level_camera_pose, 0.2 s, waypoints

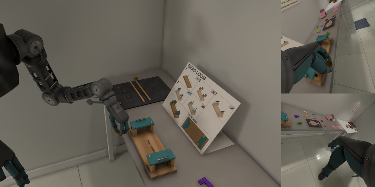R -366 569 433, 0 100 0, 85 0 -52, 96, tips 15 -12 123, 24 105 124, 6 106 125, -10 40 66. L -98 771 826, -1 100 -1, -80 0 60, 19, tips 15 -29 125, 24 -64 126, 6 -63 125, -10 -43 56. Base. Camera 866, 0 56 83, 100 0 0
R408642358500600500585500448096t500500500i500500500m500500500r500500500 L475693457499600499420500560019t500500500i500500500m500500500r500500500 B500500500

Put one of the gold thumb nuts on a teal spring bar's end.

Ri499500500 L493688438501600500408501539005t501490498i499506498m500504499r500501500
